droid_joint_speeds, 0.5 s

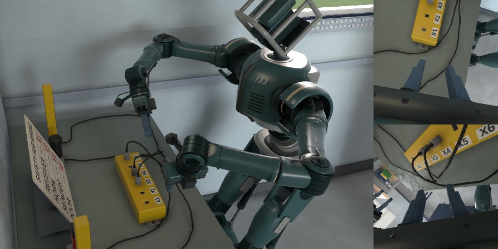R joints 92 40 -92 97 -61 57 69, 476 -37 1004, -3 65 -76, -36 -71 -60, 38. L joints 87 61 -77 88 -66 87 119, 489 279 1021, 0 -49 -87, -100 -1 1, 38. Torso joints 380. Base. Camera 848 1159 1775, -34 -79 -50, -93 36 5

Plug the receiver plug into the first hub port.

[-0.46, 0.45, 0.37, 0.45, 0.01, -0.08, -1.91, 0.65, 0.00, 0.00, 0.00, 0.00, 0.00, 0.00, 0.00, 0.65, 0.000, 0.000, 0.000, 0.000]
